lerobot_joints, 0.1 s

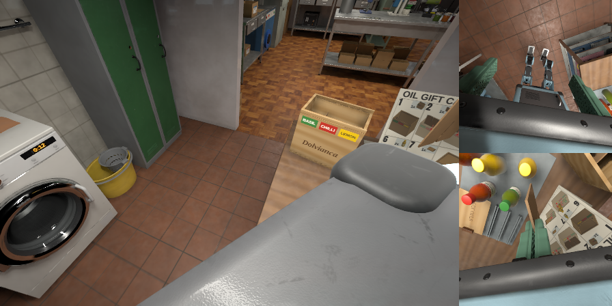R joints 48 130 -52 85 -60 87 -111, 141 -719 1210, -1 -1 -100, 97 -24 -1, 2. L joints 137 22 -84 76 -59 116 -117, 414 122 1383, 0 0 -100, 0 -100 0, 110. Torso joints 508. Base. Head -33 44. Camera 94 -45 1437, 60 -39 -69, -54 -84 0
{"right_j1.pos": 47.7, "right_j2.pos": 130.4, "right_j3.pos": -51.8, "right_j4.pos": 85.4, "right_j5.pos": -59.6, "right_j6.pos": 87.4, "right_j7.pos": -110.7, "right_grip.pos": 2, "left_j1.pos": 136.6, "left_j2.pos": 22.1, "left_j3.pos": -84.3, "left_j4.pos": 75.8, "left_j5.pos": -59.2, "left_j6.pos": 115.6, "left_j7.pos": -117.4, "left_grip.pos": 100, "t1.pos": 508.4, "forward.pos": 0.0, "left.pos": 0.0, "turn_left.pos": 0.0, "pan.pos": -33.0, "tilt.pos": 44.0}

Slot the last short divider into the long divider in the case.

{"right_j1.pos": 42.0, "right_j2.pos": 124.8, "right_j3.pos": -42.6, "right_j4.pos": 82.5, "right_j5.pos": -61.0, "right_j6.pos": 88.9, "right_j7.pos": -113.9, "right_grip.pos": 0, "left_j1.pos": 136.6, "left_j2.pos": 22.2, "left_j3.pos": -84.3, "left_j4.pos": 75.8, "left_j5.pos": -59.1, "left_j6.pos": 115.6, "left_j7.pos": -117.4, "left_grip.pos": 100, "t1.pos": 508.4, "forward.pos": 0.1, "left.pos": 0.0, "turn_left.pos": 0.0, "pan.pos": -32.8, "tilt.pos": 43.9}
